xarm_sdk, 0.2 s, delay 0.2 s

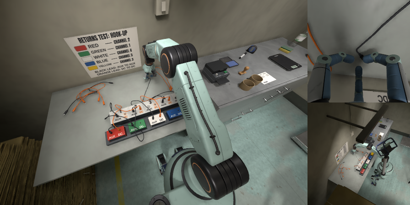R 668 27 887, 16 1 -99, 32 94 6, 24, tips 0 -20 132, 17 9 132, -17 10 132. Base. Camera 39 188 1503, 51 -17 -85, -31 -95 0
arm.set_servo_cartesian([667.9, 27.2, 887.1, 176.6, 8.4, 160.5])
arm.set_gripper_position(142)
arm.move_thumb(0.0, -20.1, 132.4)
arm.move_index(16.9, 9.5, 132.4)
arm.move_middle(-17.5, 10.1, 132.2)
base.move(0.0, 0.0, 0.0)

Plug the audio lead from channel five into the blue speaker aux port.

arm.set_servo_cartesian([663.9, 23.3, 860.3, 176.6, 8.4, 160.5])
arm.set_gripper_position(141)
arm.move_thumb(0.0, -20.4, 132.5)
arm.move_index(17.1, 9.7, 132.6)
arm.move_middle(-17.7, 10.3, 132.4)
base.move(-0.1, 0.1, 0.0)
